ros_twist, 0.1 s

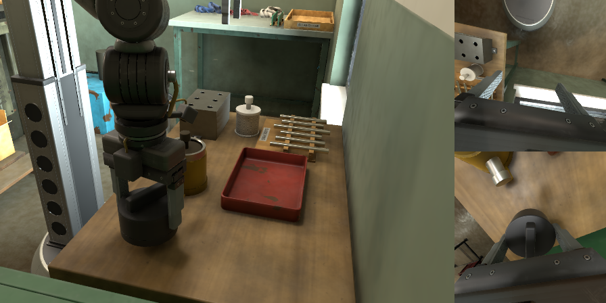R 507 -566 55, 0 0 -100, 98 -19 0, 87. L 442 118 242, 0 0 -100, 0 100 0, 110. Camera 738 -982 403, -23 85 -47, 96 27 4

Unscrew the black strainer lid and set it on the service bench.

right_twist: {linear: {x: 0.001, y: -0.001, z: -0.034}, angular: {x: 0.00, y: 0.00, z: 0.00}}
right_gripper: {position: 0.072}
left_twist: {linear: {x: 0.000, y: 0.000, z: 0.000}, angular: {x: 0.00, y: 0.00, z: 0.00}}
left_gripper: {position: 0.110}
